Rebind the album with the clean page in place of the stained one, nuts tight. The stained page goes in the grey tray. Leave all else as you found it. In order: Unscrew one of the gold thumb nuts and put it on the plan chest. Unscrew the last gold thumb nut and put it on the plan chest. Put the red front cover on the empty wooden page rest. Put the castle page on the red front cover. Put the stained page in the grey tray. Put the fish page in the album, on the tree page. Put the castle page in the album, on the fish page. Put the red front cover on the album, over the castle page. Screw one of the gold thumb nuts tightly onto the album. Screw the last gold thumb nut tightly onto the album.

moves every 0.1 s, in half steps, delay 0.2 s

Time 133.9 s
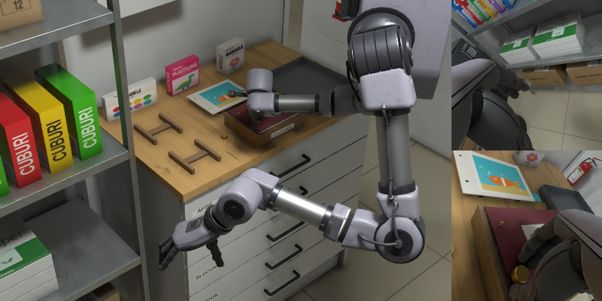C536 R525785686499600499532501595029t515525624i522569626m505568625r489540566l473538559e594729634 L484759511500600500598500481096t515512623i526395624m505394625r484394622l460398603e586720488

R498498502502606498500t500501500i500497500m500498500
R499500504502566498500t500505500i499494500m500495500
R499504506i499494500m500495500
Rt500505500i499494500m500495500
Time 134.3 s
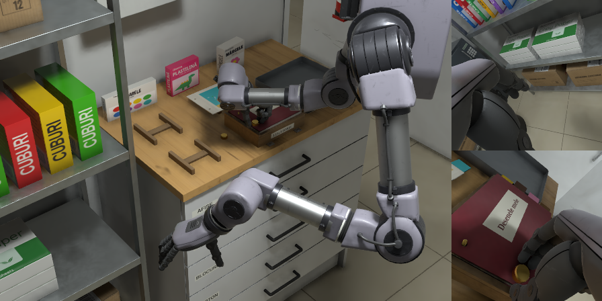C536 R524785686500600500584500555027t515525624i522567626m505567625r489540566l473538559e579728639 L484759511500600500598500481096t515512623i526395624m505394625r484394622l460398603e586720488

R498502500t500504500i499494500m500495500
Rt500504500i499493500m500495500
Rt500502499i500497499m500499499
R500502498500494502500t501507498i500496498m500498498r500500499l500500499
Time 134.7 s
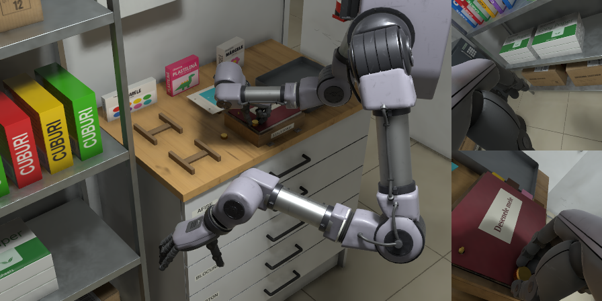C536 R525785687501600500586499551016t515530625i522561627m505562626r489540566l473538559e576727641 L484759511500600500598500481096t515512623i526395624m505394625r484394622l460398603e586720488

R498504498498454502500t501511496i500494497m500496497r500500497l500500497
R498502498498412500500t501511497i499493498m500495498
R500502498500392500500m500495498r500500497l500500498
R500502498500390502500r500500497l500500498
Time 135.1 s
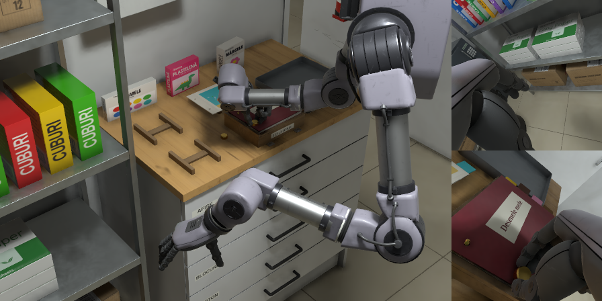C536 R524786687500600499565500576015t515531624i522561626m505561625r489540564l473538557e583728637 L484759511500600500598500481096t515512623i526395624m505394625r484394622l460398603e586720488

R502502498500388502500l500500498
R502502498500388502500t500511497r500500497l500500498
R502502498500388502500
R502502498500386502500m500496499r500501497l500501498
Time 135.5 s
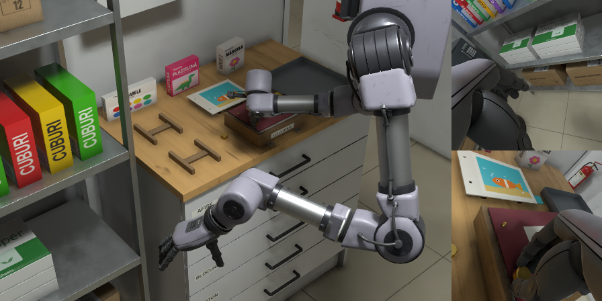C536 R524786686501600500489500599014t516531624i522560626m505561625r489540560l473538555e603729634 L484759511500600500598500481096t515512623i526395624m505394625r484394622l460398603e586720488

R504502497498388500500
R504502497498388500500
R504502499498388502500i499493497r500501499l500501498
R504502499498388502500
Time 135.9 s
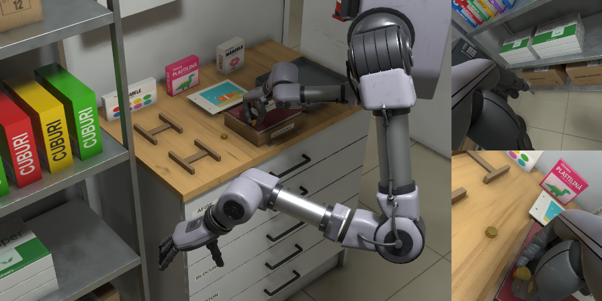C536 R524786686501600500418501558014t515531624i522560626m505561625r488541557l473539553e620724647 L484759511500600500598500481096t515512623i526395624m505394625r484394622l460398603e586720488

R504502499498388500500
R504502501498386500500r500501499l500501499
R502502502498388500500
R502502502498390498500
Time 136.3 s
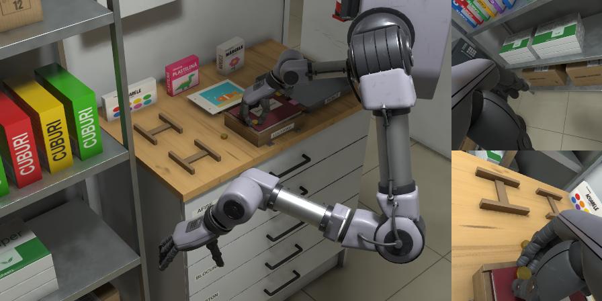C536 R525786686500600501402500478014t515531624i522560625m505561625r488542556l472540551e623716671 L484759511500600500598500481096t515512623i526395624m505394625r484394622l460398603e586720488

R502502502498388498500
R502500502498386500500
R502500502498386498500
R502502502497386496500
